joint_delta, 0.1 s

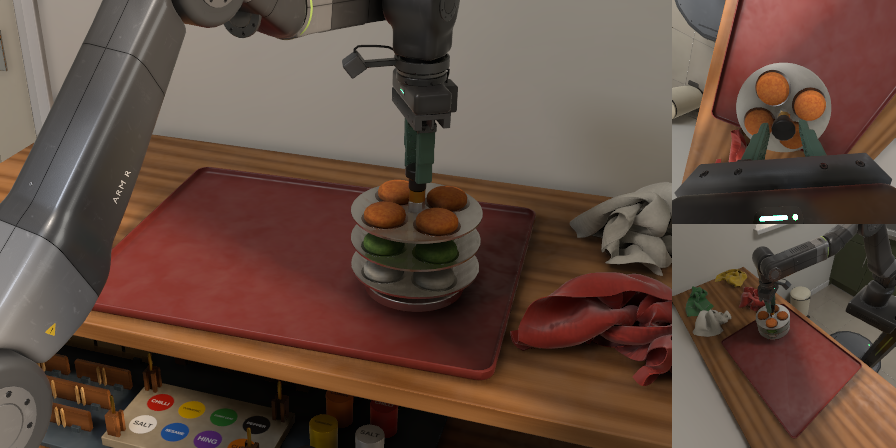R joints -68 53 45 0 83 -136, 369 592 194, 0 -1 -100, -41 91 -1, 42. Torso joints 474. Base. Camera 502 -521 702, -19 86 -47, 98 21 -1

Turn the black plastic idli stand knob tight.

R500497505499494288500 B500500500
